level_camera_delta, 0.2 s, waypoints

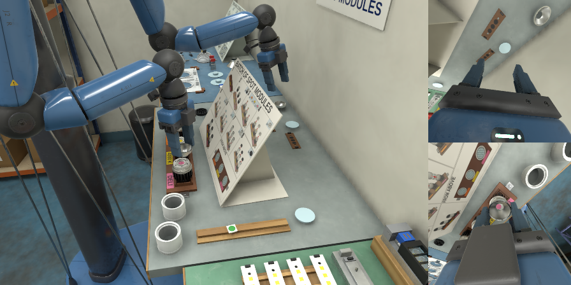R -102 465 682, 6 100 -5, -53 -1 -85, 48. L 205 425 996, 26 96 -6, 73 -16 67, 64. Base. Camera 605, -2 56 83, 100 4 0

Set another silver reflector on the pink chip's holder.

R489514517501500500496 L514538532498472505500 B500500500
